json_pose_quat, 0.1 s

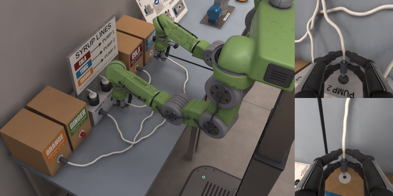R 555 -332 54, 5 -21 -98, -2 98 -21, 3, tips 19 -9 147, 18 11 147, -18 15 144, -18 -15 144. L 558 59 56, 4 -23 -97, -2 97 -23, 4, tips 19 9 147, 18 -10 147, -18 -15 144, -18 15 145. Base. Camera -29 907 1198, 33 -59 -74, -88 -48 0
{"right": {"position": [0.555, -0.332, 0.054], "rotation": [0.026, -0.014, 0.994, -0.107], "gripper": 0.003, "thumb": [0.019, -0.009, 0.147], "index": [0.018, 0.011, 0.147], "middle": [-0.018, 0.015, 0.144], "ring": [-0.018, -0.015, 0.144]}, "left": {"position": [0.558, 0.059, 0.056], "rotation": [0.017, -0.012, 0.993, -0.115], "gripper": 0.004, "thumb": [0.019, 0.009, 0.147], "index": [0.018, -0.010, 0.147], "middle": [-0.018, -0.015, 0.144], "ring": [-0.018, 0.015, 0.145]}, "base": [0.000, 0.000, 0.000]}

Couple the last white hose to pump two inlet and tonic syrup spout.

{"right": {"position": [0.556, -0.330, 0.054], "gripper": 0.000, "thumb": [0.019, 0.024, 0.125], "index": [0.018, -0.033, 0.114], "middle": [-0.018, -0.022, 0.121], "ring": [-0.018, 0.022, 0.121]}, "left": {"position": [0.560, 0.059, 0.054], "rotation": [0.016, -0.012, 0.993, -0.115], "gripper": 0.000, "thumb": [0.018, -0.024, 0.125], "index": [0.018, 0.035, 0.113], "middle": [-0.018, 0.022, 0.121], "ring": [-0.018, -0.023, 0.120]}}
